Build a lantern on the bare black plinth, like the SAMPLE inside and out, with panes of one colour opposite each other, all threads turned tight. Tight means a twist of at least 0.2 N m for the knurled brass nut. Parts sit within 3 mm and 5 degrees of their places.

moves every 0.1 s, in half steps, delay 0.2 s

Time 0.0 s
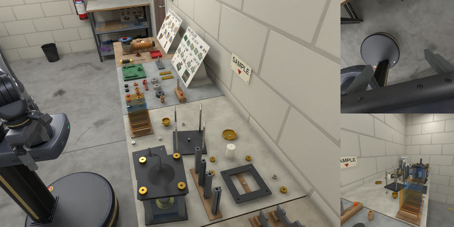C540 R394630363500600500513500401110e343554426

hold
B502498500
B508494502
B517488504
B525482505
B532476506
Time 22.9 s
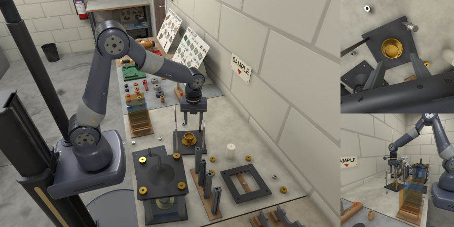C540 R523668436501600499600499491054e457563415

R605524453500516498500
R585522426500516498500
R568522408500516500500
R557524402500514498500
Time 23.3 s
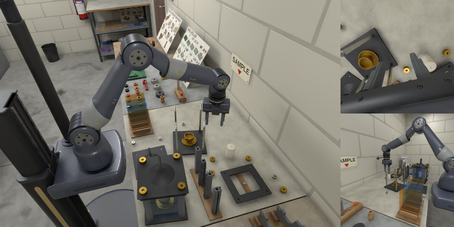C540 R547671432500600499598500479054e474575416

R539528421500510498500
R519534455500508498500
R505530484
R500516496500502500500
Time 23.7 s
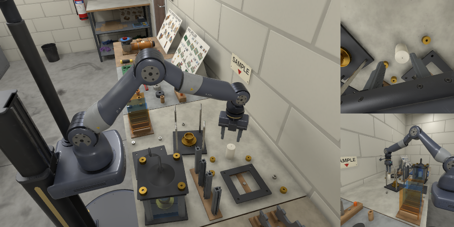C540 R560677413499600500595500469054e484584407

R500500498
hold
hold
R496514502
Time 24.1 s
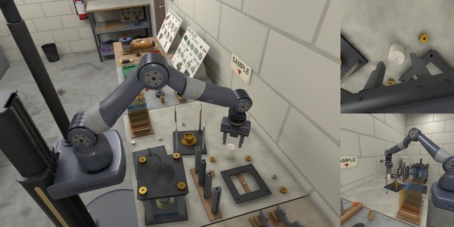C540 R561681411500600500594500467054e486586406

R496530502
R498534500
R498530500
R498528500
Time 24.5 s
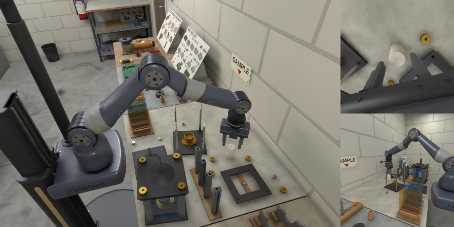C540 R561684411500600500594500467054e487587407

R498526500
hold
R498502498
hold
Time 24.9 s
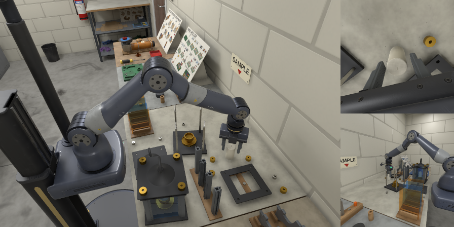C540 R561691411499600500594500467054e489590407

hold
R498498500500500500460
R498498500500500500460
R498498500500500500460
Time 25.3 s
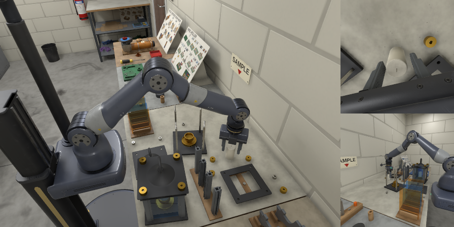C540 R561691411500600500594500467054e489591407

R498498500500500500460
hold
hold
R498494500
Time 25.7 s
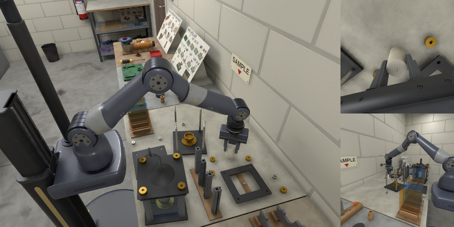C540 R561691411499600500594500467036e489591407

R498474502
R493452508
R480436535500494498500
R464436564500488500500
R452446585500484500500
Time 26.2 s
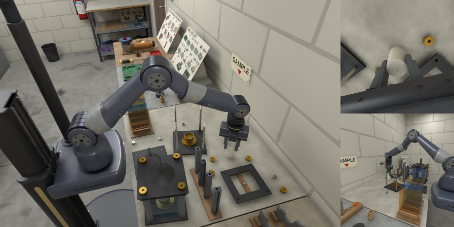C540 R561686412500600500594500467036e487588407

R442462590500480500500
R425466577500478502500
R406464558500478502500
R392466527502480500500
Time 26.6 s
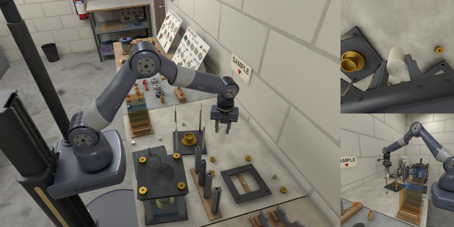C540 R551675428500600499597500478036e478578414

R387472504502480500500
R394490491500482502500
R409512488500484502500
R446530492
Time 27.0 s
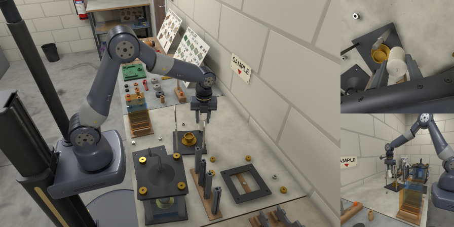C540 R529669436501600500600499494036e461566416

R480536497
R496524498
hold
hold
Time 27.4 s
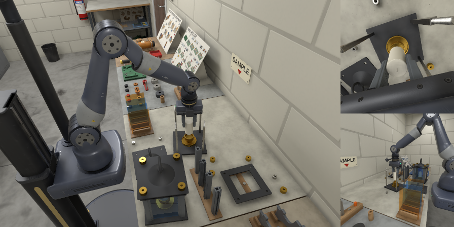C540 R516674435500600500600500501036e455562415

hold
R500512498
R500522498
R500524498
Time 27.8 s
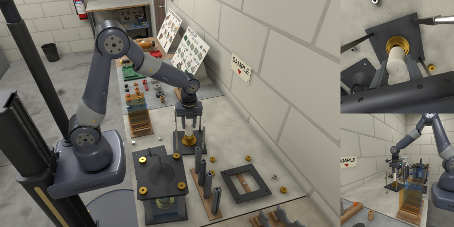C540 R516675435500600500600500501036e456562415

R500518498
R500518498
R498516498
R498508500
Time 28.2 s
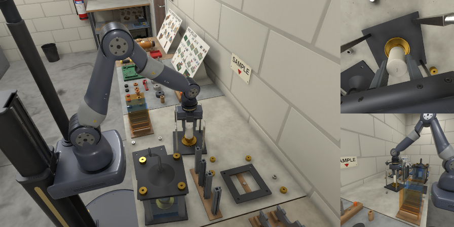C540 R517681435500600500600500501036e459564416

hold
hold
R498500500500498500511
hold
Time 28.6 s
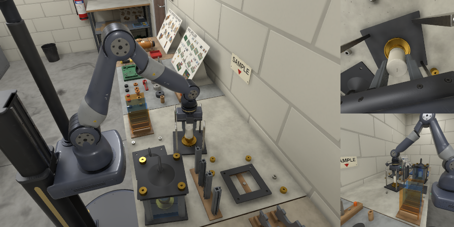C540 R516682435500600499600500501036e460565417

hold
R500500498
R500496498
R500476498
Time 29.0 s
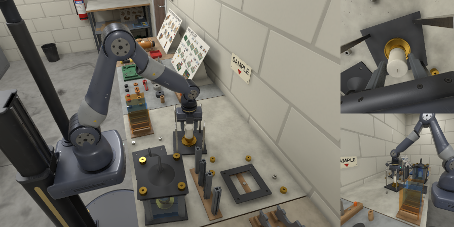C540 R516682435500600499600500502047e460565417

R498452498500502500500
R498428498500514500500
R500414498500528500500
R501398486500544500500
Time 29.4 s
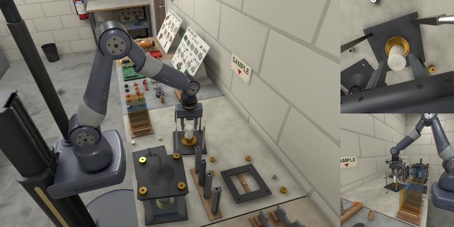C540 R516675435500600499600500500047e457563416

R504392466500560500500
R509422428500570500500
R515458393500578500500
R517480375500578500500
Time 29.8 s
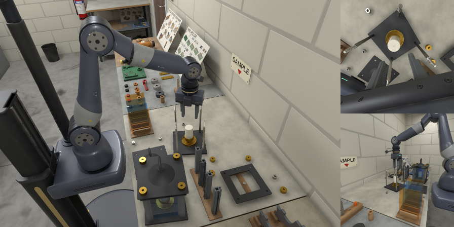C540 R517654430500600499593500463047e446558411

R517492373500576500500
R516510383500576500500
R513528399498572500500
R508542438498554500500
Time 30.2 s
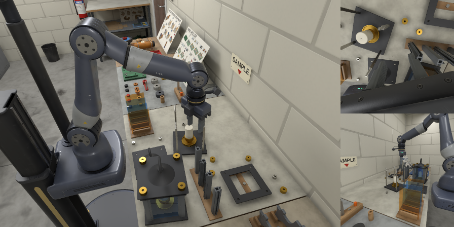C540 R521650403500600500556500417047e444557403

R504544476498532500500
R500530496498514500500
R498510500500504500500
hold
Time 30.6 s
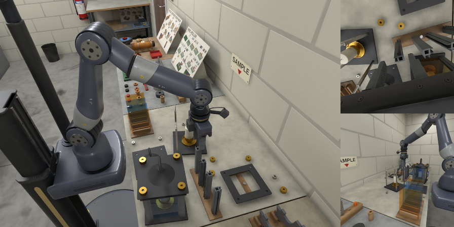C540 R522659392500600499524500403047e449559399

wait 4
R500500500
hold
hold
hold
R494520496500500500492
R490540493
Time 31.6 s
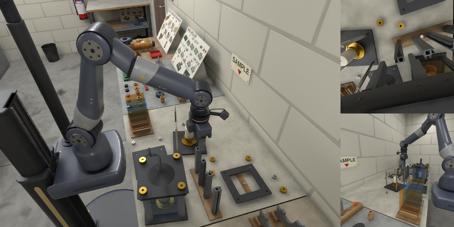C540 R522659393500600500524500403047e450559399

R492546493
R496542496
R498540498
R498534500
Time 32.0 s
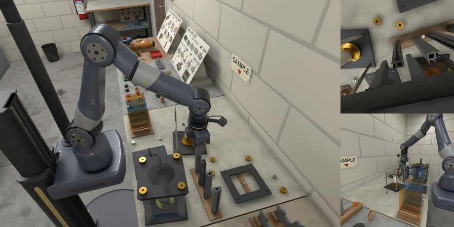C540 R521667392500600500524500403039e453560398

R498520500
hold
hold
hold
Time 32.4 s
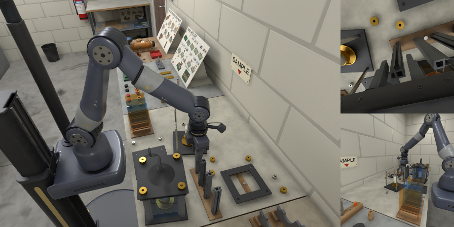C540 R521673391500600500524500403039e457562398

hold
R500498500500500500461
hold
hold
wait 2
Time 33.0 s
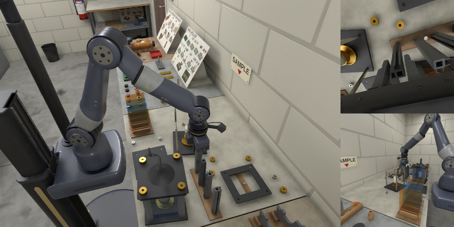C540 R521673391500600500524500403027e457562398

hold
R498486500
R498464500
R500442498
R500430498
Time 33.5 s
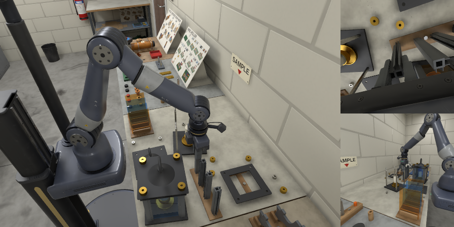C540 R521672392500600500524500403023e456562398

R498418502500502500500
R496400506500506500500
R484394523500510500500
R465398550500514500500
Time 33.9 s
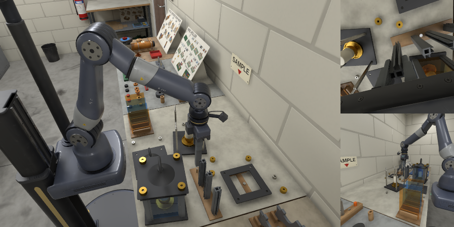C540 R521658392500600500523500403023e449558399

R449408573500516500500
R442414582500516500500
R442420584500514500500
R442424582500514500500
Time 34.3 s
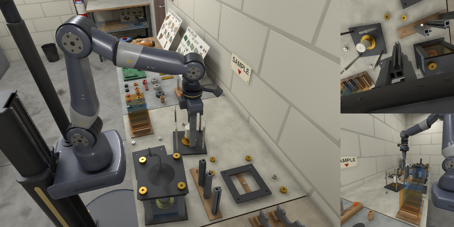C540 R514636401500600499514499401023e435554402

R453450567502512500500
R471490542502510500500
R487512519
R495508508500504500500
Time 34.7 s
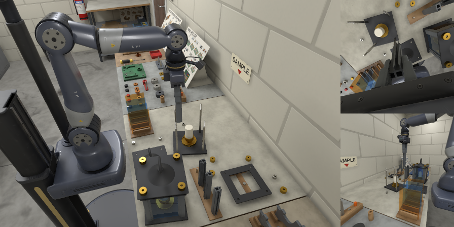C540 R503622418500600499503499400023e421552403

hold
R500498498500500500500
hold
hold
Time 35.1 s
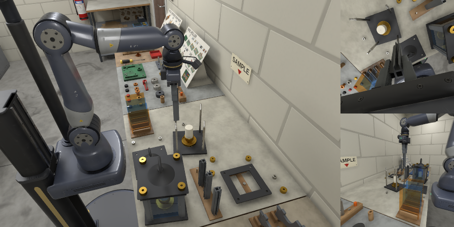C540 R501623421500600499500499400023e420552403

hold
R500510500
R500520498
R500520498
R498514498
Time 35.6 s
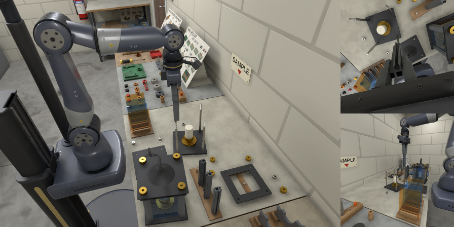C540 R501624421500600499500499400023e421552403

hold
R500500500
hold
hold
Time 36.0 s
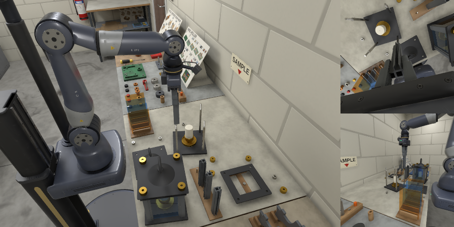C540 R501628421500600499500499400023e421552403

R498524498
R498554498
R500576498
R500582498
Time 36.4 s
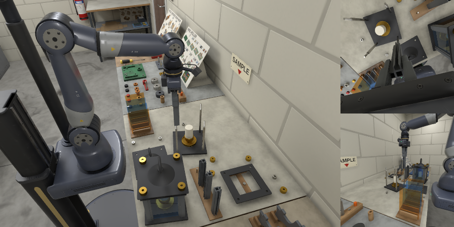C540 R501632421500600499500499400023e422552404

R500590498
R498588500
R498588500
R498584498
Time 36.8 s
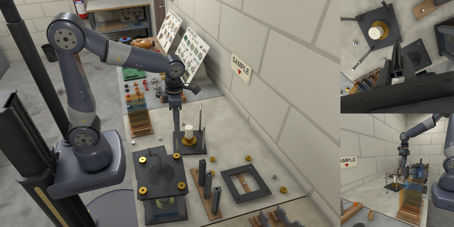C540 R501651421500600499501499400023e429553405

R498568498
R498552498
R498534500
R498520500
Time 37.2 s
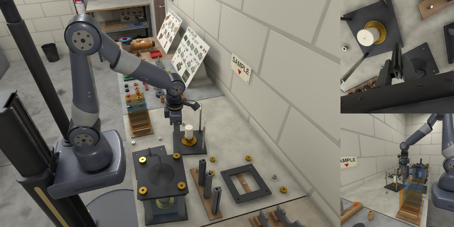C540 R501669421500600499501499400023e439555407

hold
hold
R500504498500500500516
hold
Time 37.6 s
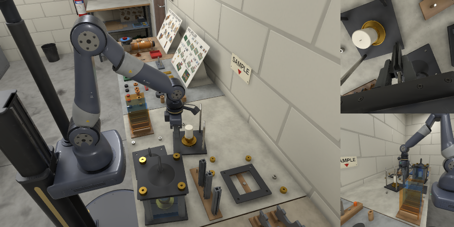C540 R501672421500600499501499400023e442556408

R500502500
hold
R498494500
R498474498
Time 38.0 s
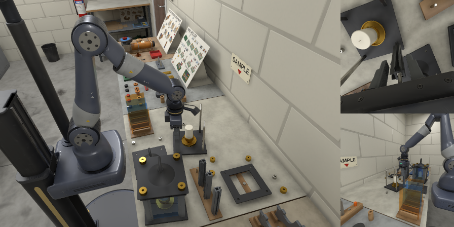C540 R501673421500600499501499400039e443556408

R500454498
R500440498
R498434500
R500430500
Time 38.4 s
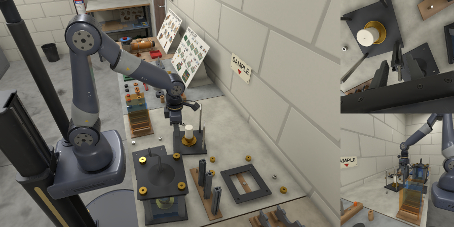C540 R501666421500600499501499400039e439555407

R502434494500502500500
R517450463500518500500
R531468428500536500500
R543488401500550500500
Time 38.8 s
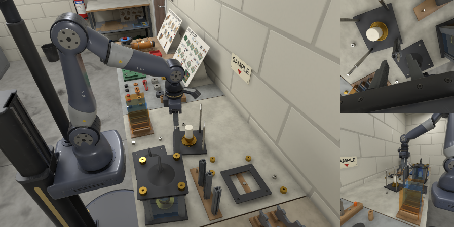C540 R502653420500600499500499400039e430553405

R550504389500558500500
R552510383500562500500
R552512383500560500500
R552512381498560500500
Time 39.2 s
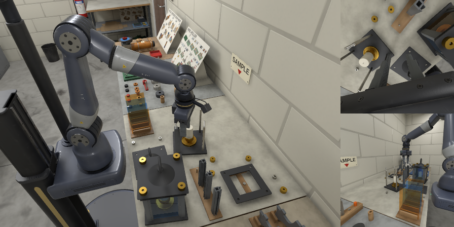C540 R511650398500600500460500408039e435554402

R552510383498560500500
R552510383498562500500
R552512383498562500500
R552512385498560500500
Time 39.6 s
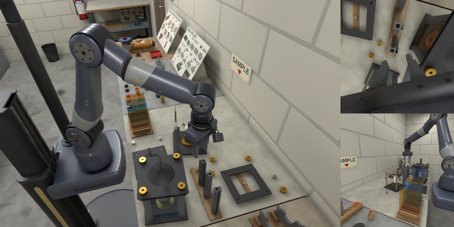C540 R523652373499600500424500435039e448558394

R547516397498554498500
R531526430498536498500
R514534465500518498500
R505524490
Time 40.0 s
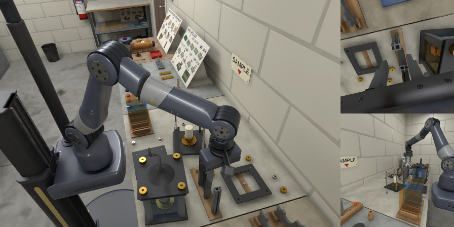C540 R533655350499600500404499472039e460566383

R500508500498502500500
R498500502498500500500
hold
R498502500
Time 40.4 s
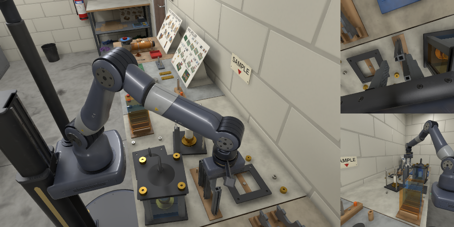C540 R535659347500600499403499477039e464570380

R500518500
R500538502
R498544502
R498544500
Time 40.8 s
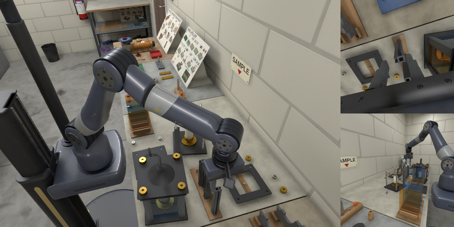C540 R535662347500600499403500476039e464570379

R498538500
R498534500
R498520500
hold
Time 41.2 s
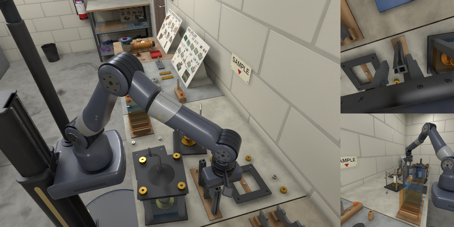C540 R535671347500600499403500476039e467572378

hold
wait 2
R494498500
R490498499
R492498499500502500500
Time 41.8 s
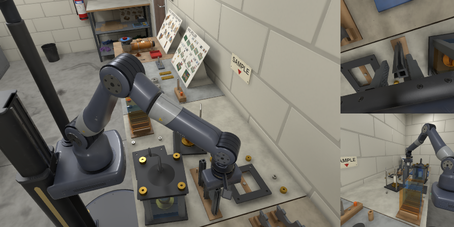C540 R535673347500600499403500476039e468573378

hold
R498500500
hold
R498498500500500500461
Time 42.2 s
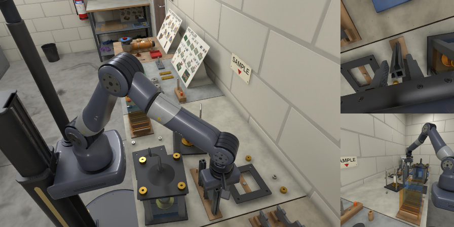C540 R534673347500600499403500477039e468573378

R498498500
hold
hold
hold
hold
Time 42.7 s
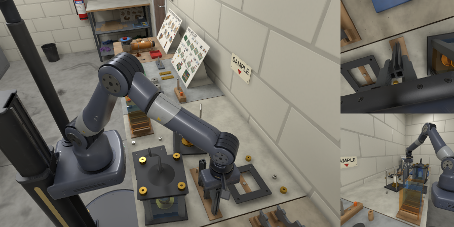C540 R534673347500600499403500477023e468573378

R498496500
R498476500
R498454500
R498436500
R500428500
R500412500
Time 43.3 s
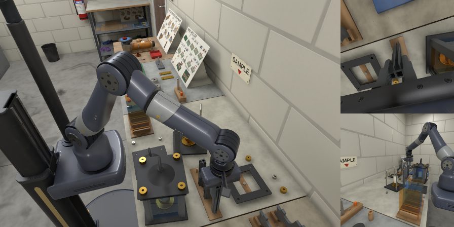C540 R533668347499600499403499477023e466571378

R500398502
R498386504
R495384512
R485402545500502500500
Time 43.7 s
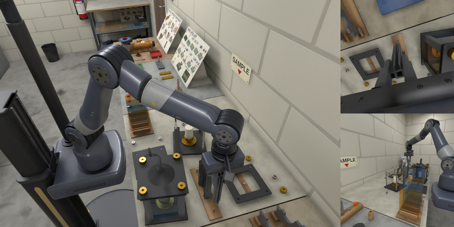C540 R533650347500600499403499477023e461567381

R474430582500504500500
R467460604500506500500
R462476614500508500500
R462484618500508500500
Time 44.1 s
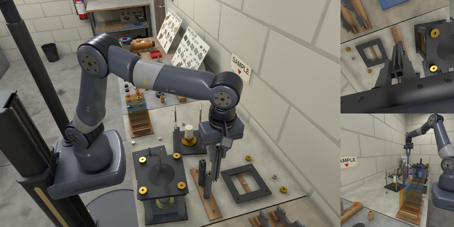C540 R530630357500600499402500479023e453561387

R464484618502508500500
R464484618502508500500
R462484618502508500500
R462484620500508500500
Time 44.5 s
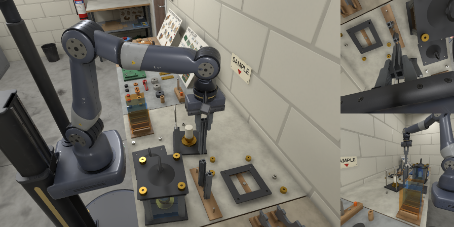C540 R523626382500600499401500485023e441556397

R464484618500506500500
R464486618502506500500
R464486618502508500500
R462484620502508500500
